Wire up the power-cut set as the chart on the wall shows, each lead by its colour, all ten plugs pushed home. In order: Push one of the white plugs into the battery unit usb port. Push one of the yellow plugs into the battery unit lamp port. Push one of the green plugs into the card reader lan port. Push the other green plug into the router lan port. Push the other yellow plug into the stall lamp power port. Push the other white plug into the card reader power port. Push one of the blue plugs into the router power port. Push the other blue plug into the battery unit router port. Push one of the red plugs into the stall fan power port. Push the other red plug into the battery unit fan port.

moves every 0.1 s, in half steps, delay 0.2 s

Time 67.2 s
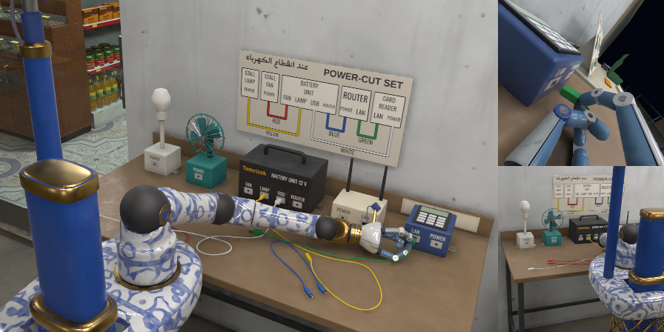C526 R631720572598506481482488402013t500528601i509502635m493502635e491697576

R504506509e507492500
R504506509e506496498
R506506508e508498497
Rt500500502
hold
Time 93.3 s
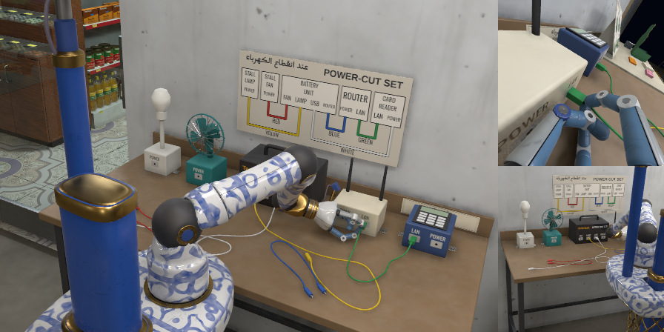C526 R599720594596528491487514402019t500528601i509509636m493510636e541645543

R499504488
Rt500500501i488495492m510494493
Ri488498492m510497493
R500504500i488500492
Rt500500501
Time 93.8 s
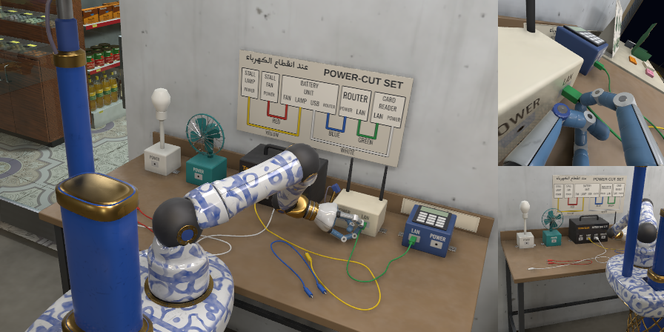C526 R599720593595529491487514402014t500528601i508503635m493504636e542644541

Rt500489515i495500497m503499497
Rt500462530i500503496m498501496
R497502499t500459528i505506496m493505496
R484496498t500468516i509509496m489507495
R467488501503498501500t500476510i507507498m488511495
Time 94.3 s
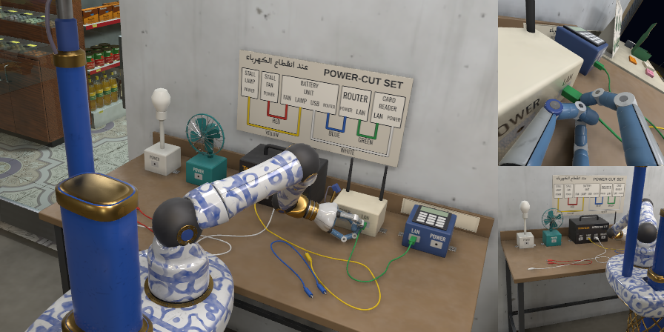C526 R598720591595529491487514402001t500503623i512506633m490502634e542643541

R453480495507500510500t500477508i504503500m490510496e502470482
R452472482513502520500t500481504i501500501m491506499
R461472471522502536500t500492501m498501502
R471476471530502549500t500502500i500499501m503498504
R475478473532500556500t500506499m504497503e516438386
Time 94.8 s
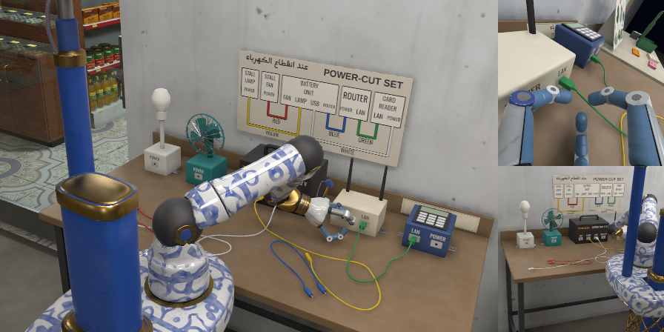C526 R588715588590543496485522403031t500474634i517510632m479513629e544632532

R476478471532500556500t500505499e511450380
R473478470530500549500m502498500e504458387
R473478470524500539500e496466404
R482486481514498524500t500501500
R493494493
